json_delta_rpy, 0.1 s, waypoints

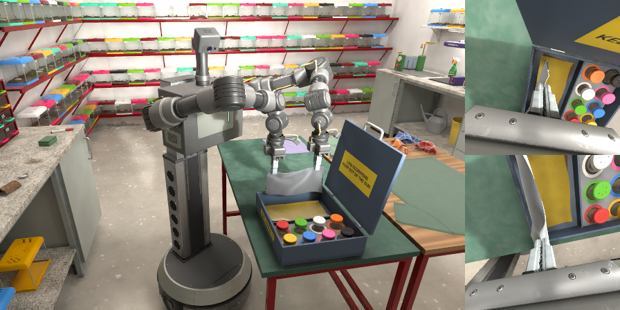R 442 35 206, 0 -1 -100, 82 -57 0, 2. L 548 187 206, 0 0 -100, 82 -58 0, 2. Base. Camera 1127 -884 799, -64 64 -42, 71 71 0

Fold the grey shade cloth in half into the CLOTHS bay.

{"right": {"position": {"x": 2.0, "y": 0.0, "z": -27.9}, "rotation": {"roll": 0.3, "pitch": -0.2, "yaw": 0.1}, "grip": 0.00}, "left": {"position": {"x": 2.5, "y": 1.4, "z": -27.8}, "rotation": {"roll": 0.1, "pitch": -0.1, "yaw": 0.2}, "grip": 0.01}}
